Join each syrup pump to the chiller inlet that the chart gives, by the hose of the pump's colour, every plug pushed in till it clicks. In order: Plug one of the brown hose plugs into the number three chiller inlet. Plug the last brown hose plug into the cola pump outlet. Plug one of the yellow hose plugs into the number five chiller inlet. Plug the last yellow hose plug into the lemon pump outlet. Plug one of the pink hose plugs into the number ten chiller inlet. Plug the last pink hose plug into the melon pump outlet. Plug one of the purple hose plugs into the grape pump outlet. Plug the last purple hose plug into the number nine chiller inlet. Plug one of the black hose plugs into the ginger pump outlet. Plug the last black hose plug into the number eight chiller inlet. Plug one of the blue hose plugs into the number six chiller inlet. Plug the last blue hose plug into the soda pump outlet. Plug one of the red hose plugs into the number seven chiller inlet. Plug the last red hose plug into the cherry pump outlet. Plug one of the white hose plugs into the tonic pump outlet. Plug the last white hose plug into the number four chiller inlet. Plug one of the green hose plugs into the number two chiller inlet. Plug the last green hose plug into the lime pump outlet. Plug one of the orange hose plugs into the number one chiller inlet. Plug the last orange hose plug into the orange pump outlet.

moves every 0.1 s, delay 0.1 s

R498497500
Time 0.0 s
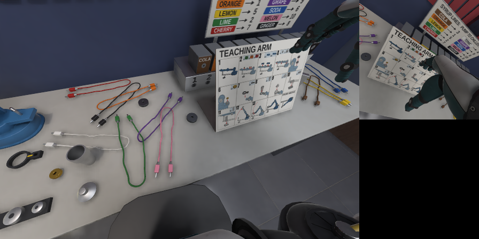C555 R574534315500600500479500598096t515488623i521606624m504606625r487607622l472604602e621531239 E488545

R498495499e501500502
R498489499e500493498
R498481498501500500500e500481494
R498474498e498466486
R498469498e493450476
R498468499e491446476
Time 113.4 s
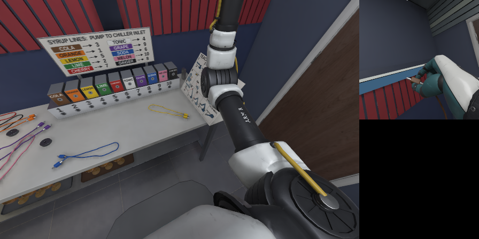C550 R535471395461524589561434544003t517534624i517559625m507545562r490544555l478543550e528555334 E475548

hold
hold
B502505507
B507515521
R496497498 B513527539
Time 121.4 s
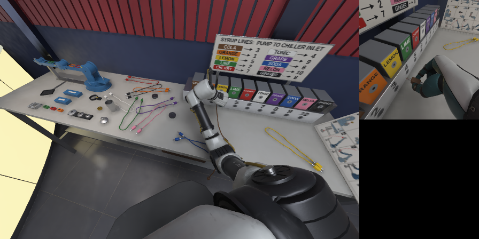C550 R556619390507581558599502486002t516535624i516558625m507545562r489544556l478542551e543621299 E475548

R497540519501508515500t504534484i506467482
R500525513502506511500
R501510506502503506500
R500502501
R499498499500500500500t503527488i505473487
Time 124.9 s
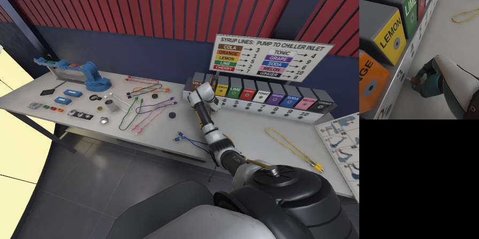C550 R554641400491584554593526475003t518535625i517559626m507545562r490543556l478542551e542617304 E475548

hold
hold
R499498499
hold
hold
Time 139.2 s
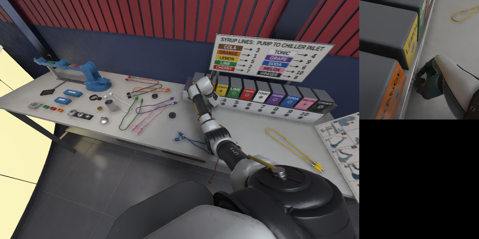C550 R554640407494586551590527466006t509535622i515568626m507545563r490543557l478541552e538610312 E475548

R498499493503491500500t503497501i500497500r500500504l500500503
R499500491504488499500m500500502l500500503
R499500490503488499500m500500502r500500502
R499501490503488499500i500498499m500500502l501499502
R500500490503489499500m500500502l501500501
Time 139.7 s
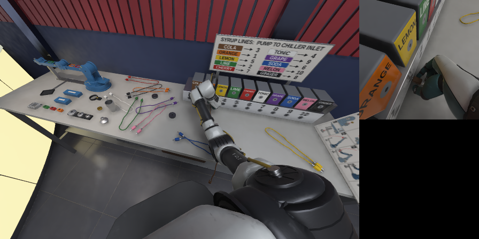C550 R554641405487584553594527481009t514530624i515565626m507543570r490542563l478540557e543615306 E475548

R500501490503488499500r500499501l501499501
R500500491503490500500m499501502
R499499494502493500500
hold
Rt501500500m500500501r500500501
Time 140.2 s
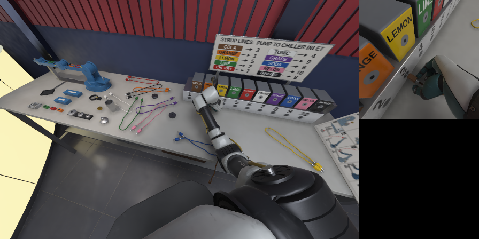C550 R554641401479581554596527498009t514530624i515564625m506543572r490541564l479539559e550620299 E475548

hold
Rm500500501r500500501l500500501
Rt501504500i501496500
hold
Rt501504500i500501500
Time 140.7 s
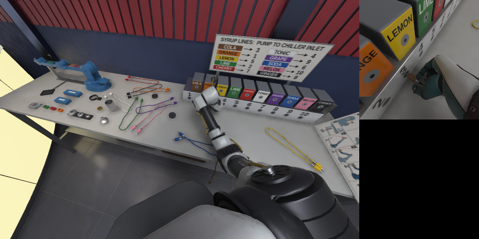C550 R553641401478581554596526499008t515531624i515564625m506543573r490540566l479539559e550620299 E475548

Rt500504500m500500501
hold
Rt500503500
Rt500504500
hold
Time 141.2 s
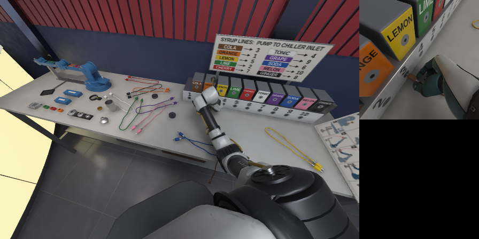C550 R553641401478581554596526499002t515537624i515565625m506543575r490540566l478539560e550620299 E475548

Rt500504500
Rt500504499i500495499m500500499
Rt501509496i501489497m500500497r500500497l501501498
Rt501510496
Rt501510496i502489497m500500497r500500497l501501497
Rm500500497r500500497
Rm500500497l500500498
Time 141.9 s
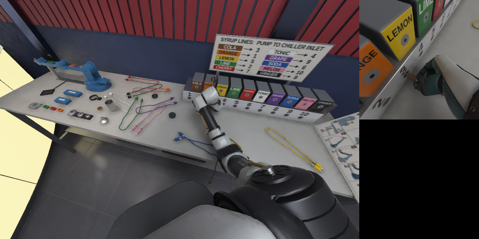C550 R553641401478581554596526499000t515540624i515563625m506544572r490541563l479540558e550620299 E475548

Rm500500497r500500497l500500498
hold
Rm500500497r500501497l500501498
hold
R499498500500501500500m500500497r500501498l500501498
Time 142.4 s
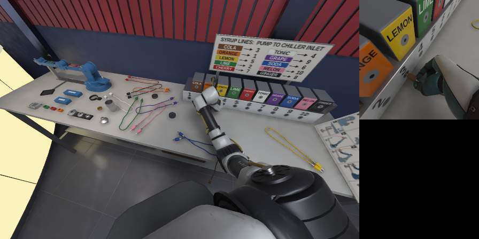C550 R553641401478581554596526499000t515540624i516563625m506544568r490541559l479540554e550620299 E475548

R497497502500503500500
R496497504499504500500
R496497505499504500500t502512496i502487496m500501498r500501499l500501499
R498497506499505501500t502515494i502485495
R498497507500505501500t503517493i503482494
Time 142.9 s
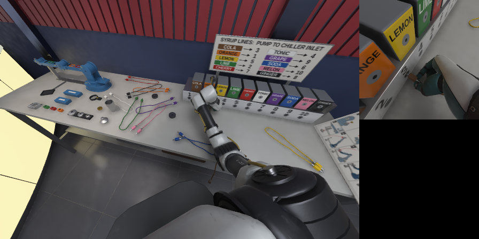C550 R553641402481582554596526494000t514540624i515563625m507544564r490542557l478542552e547619301 E475548

R498497508500504500500t504520492i504480493r499501499
R499497508500503500500t505522491i504477492
R499497508t505523490i504476490
R499497508501501500500t506522490
hold
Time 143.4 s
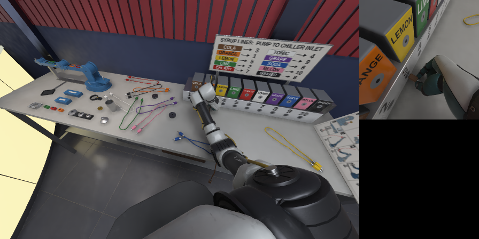C550 R553641404484583553595527487000t511542623i515563625m507545563r489543556l478542551e544617305 E475548

hold
R499498508
R499498509501500500500
R499498510501501500500
R499497510501502500500
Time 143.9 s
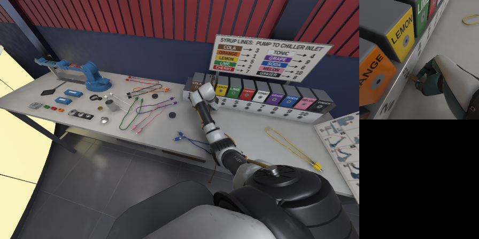C550 R553641404484584553595527485000t511542623i515563625m507545563r489543556l478542551e544617306 E475548

R499497511
R499497511501501500500
R499498511
R499498510502501500500
R499498510502500500500
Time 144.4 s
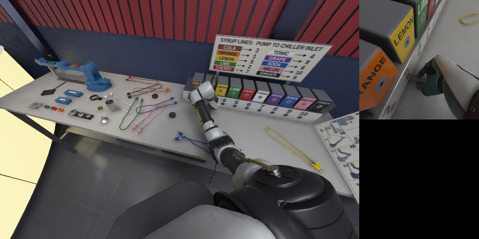C550 R553641405486584552595527482000t508542622i515563625m507545563r489543556l478542551e542615308 E475548

hold
hold
R498497509
R498495508
R498494508
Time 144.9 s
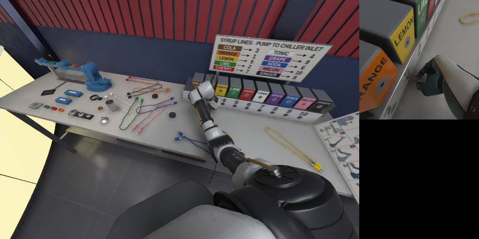C550 R553641405487584552594527481000t507542622i515564625m507545563r489543556l478542551e542615308 E475548

R498494509
R499495509
R500496510
R500498510
R499499509
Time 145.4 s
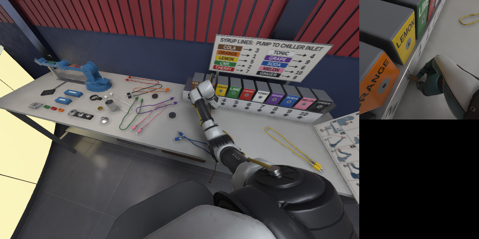C550 R553640405487584552594527481000t507543622i515564625m507545563r489543556l478542551e542615308 E475548

R497500507
R496500507
R496499507
R496498507
hold
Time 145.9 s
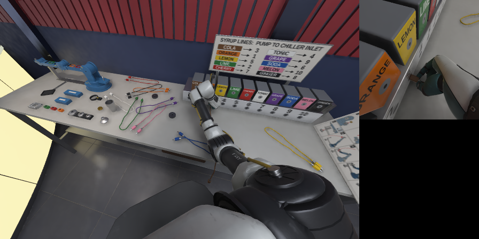C550 R553640406487584553594527481000t508543622i515564625m507545563r489543556l478542551e541615308 E475548

hold
hold
hold
hold
hold
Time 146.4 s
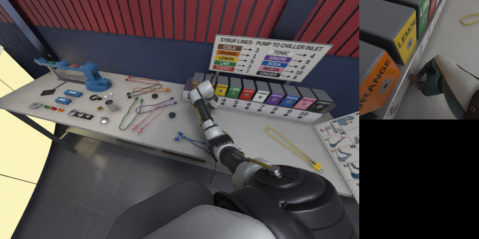C550 R553640406487584553594527481000t508543622i515564625m507545563r489543556l478542551e541615308 E475548

hold
hold
hold
hold
hold
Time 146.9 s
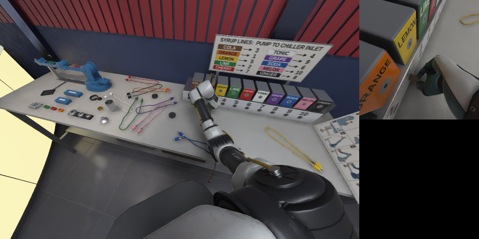C550 R553640406487584553594526481000t508543622i515564625m507545563r489543556l478542551e541615308 E475548

hold
hold
hold
hold
hold
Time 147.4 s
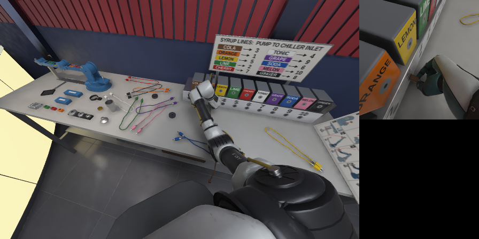C550 R553640406487584553594526481000t508543622i515564625m507545563r489543556l478542551e541615308 E475548

hold
hold
hold
hold
hold
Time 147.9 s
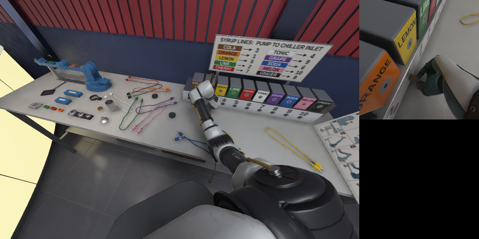C550 R553640406487584553594526481000t508543622i515564625m507545563r489543556l478542551e541615308 E475548

hold
hold
hold
hold
hold
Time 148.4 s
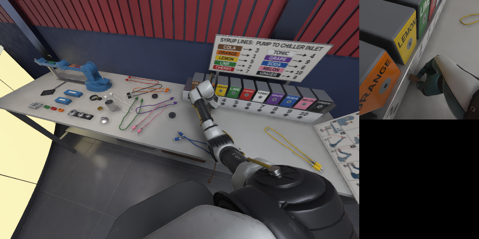C550 R553640406487584553594526481000t508543622i515564625m507545563r489543556l478542551e541615308 E475548

hold
hold
hold
hold
hold
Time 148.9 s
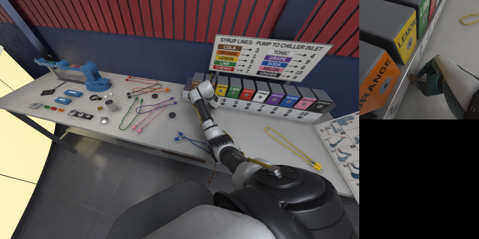C550 R553640406487584553594526481000t508543622i515564625m507545563r489543556l478542551e541615308 E475548

hold
hold
hold
hold
R499499502503494500500t509519492i504475491m500500501
R501499497504489500500t509508497i503484495m500499504r500499502l501498502
